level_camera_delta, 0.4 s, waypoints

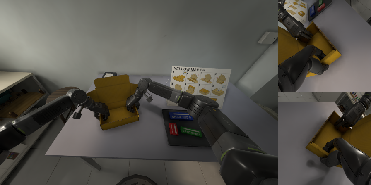R -18 535 407, 14 99 7, -93 16 -34, 7, tips 16 32 124, 23 54 123, 6 54 123, -10 43 53, -22 41 50. L -220 533 332, -14 99 -2, -96 -14 -22, 5, tips 14 -33 124, 22 -54 123, 6 -53 123, -10 -44 55, -22 -42 51. Base. Head -15 36. Camera 563, 2 67 74, 100 -3 0

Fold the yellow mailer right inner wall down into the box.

R505506494494502506501t500501499i501508501m500508501r500497510l501498505 L499504497500493494501t500501500i500499500m500499500r500500501l500500500 B500500500
